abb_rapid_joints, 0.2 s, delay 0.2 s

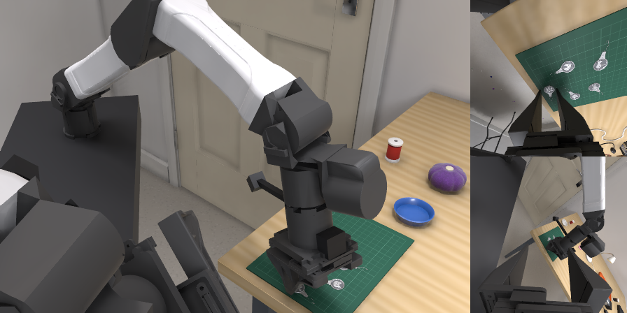R joints -29 -36 145 72 29 47, 211 -195 221, 41 77 -49, 81 -6 58, 75. L joints 50 56 58 51 85 -15, 387 -92 16, 11 -25 -96, 91 41 0, 28. Camera 236 -559 557, 11 82 -56, 99 -14 0
T_ROB_R: MoveAbsJ [-28.8,-36.5,145.5,72.1,29.2,46.9], vmax, fine, tool0;
T_ROB_R: g_MoveTo 75.0;
T_ROB_L: MoveAbsJ [49.9,56.0,57.8,50.9,85.5,-15.3], vmax, fine, tool0;
T_ROB_L: g_MoveTo 28.0;

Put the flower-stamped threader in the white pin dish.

T_ROB_L: MoveAbsJ [49.9,56.1,57.7,50.8,85.6,-15.3], vmax, fine, tool0;
T_ROB_L: g_MoveTo 20.2;
